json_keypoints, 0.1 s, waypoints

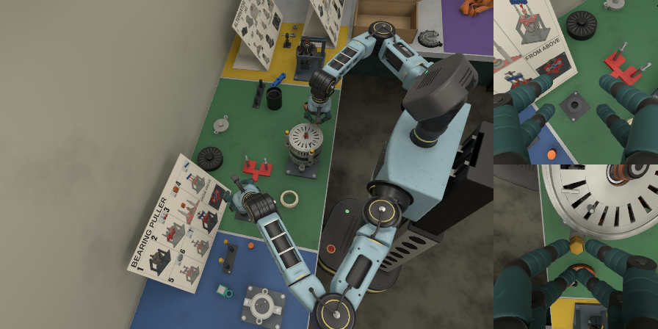R 390 -137 176, 3 -8 -100, 94 33 0, 14, tips 19 -13 131, 19 17 131, -19 8 131, -19 -6 131. L 494 299 236, 61 -28 -74, -42 -91 0, 47, tips 19 32 131, 19 -32 131, -19 -32 131, -19 32 131. Base. Camera 168 585 1198, 32 -36 -88, -87 -48 -12
{"right": {"points": [387.3, -126.9, 295.7, 374.2, -142.8, 176.3, 406.6, -131.3, 176.1], "thumb": [18.9, -13.2, 130.8], "index": [18.6, 17.4, 130.6], "middle": [-18.6, 7.7, 131.0], "ring": [-18.6, -5.8, 131.3]}, "left": {"points": [420.9, 332.6, 324.8, 479.6, 268.0, 235.8, 508.0, 329.0, 235.8], "thumb": [18.7, 31.9, 131.3], "index": [18.6, -31.6, 131.1], "middle": [-18.6, -32.0, 131.1], "ring": [-18.6, 32.2, 131.0]}, "base": [0.0, 0.0, 0.000]}

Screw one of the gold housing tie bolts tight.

{"right": {"points": [380.0, -125.9, 295.4, 366.3, -128.9, 175.8, 382.7, -140.5, 175.9], "thumb": [18.8, 2.6, 123.5], "index": [18.6, -6.2, 120.4], "middle": [-18.6, -14.8, 117.7], "ring": [-18.6, 17.6, 117.0]}, "left": {"points": [421.6, 332.5, 325.6, 479.0, 267.9, 235.8, 508.2, 328.5, 236.1], "thumb": [18.7, 31.6, 131.6], "index": [18.6, -31.8, 131.2], "middle": [-18.6, -32.3, 131.4], "ring": [-18.6, 32.5, 131.3]}}
